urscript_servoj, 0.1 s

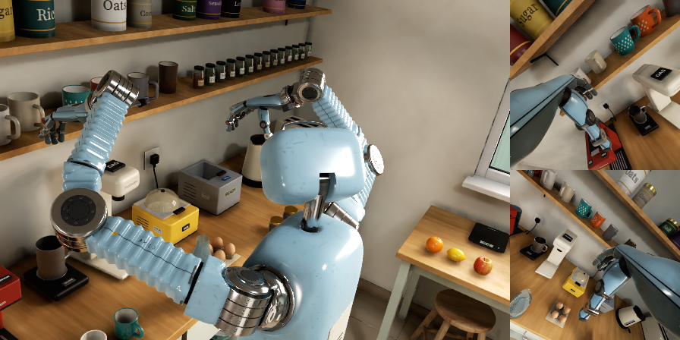R joints 29 92 27 114 90 -97 32, 395 -354 1472, 0 0 -100, 100 0 0, 108, tips 16 23 126, 25 155 127, 7 155 127, -11 156 122, -28 156 103. L joints 97 45 -45 82 59 -96 49, 613 74 1482, 0 0 -100, -100 0 0, 108, tips 16 -23 126, 25 -155 127, 7 -155 127, -11 -156 122, -28 -156 103. Torso joints 590. Camera -287 765 1996, 45 -78 -44, -83 -55 12
servoj([0.5128, 1.6110, 0.4691, 1.9936, 1.5761, -1.6976, 0.5585]) # right
rq_move(0) # right
set_thumb([0.016, 0.023, 0.126]) # right
set_index([0.025, 0.155, 0.127]) # right
set_middle([0.007, 0.155, 0.127]) # right
set_ring([-0.011, 0.156, 0.122]) # right
set_little([-0.028, 0.156, 0.103]) # right
servoj([1.6941, 0.7876, -0.7814, 1.4356, 1.0266, -1.6710, 0.8588]) # left
rq_move(0) # left
set_thumb([0.016, -0.023, 0.126]) # left
set_index([0.025, -0.155, 0.127]) # left
set_middle([0.007, -0.155, 0.127]) # left
set_ring([-0.011, -0.156, 0.122]) # left
set_little([-0.028, -0.156, 0.103]) # left
set_torso([0.590])

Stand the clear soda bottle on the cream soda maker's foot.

servoj([0.5555, 1.6444, 0.4392, 1.9665, 1.6022, -1.6954, 0.5549]) # right
servoj([1.6853, 0.7423, -0.6931, 1.4060, 0.9666, -1.7321, 0.8098]) # left
set_torso([0.568])
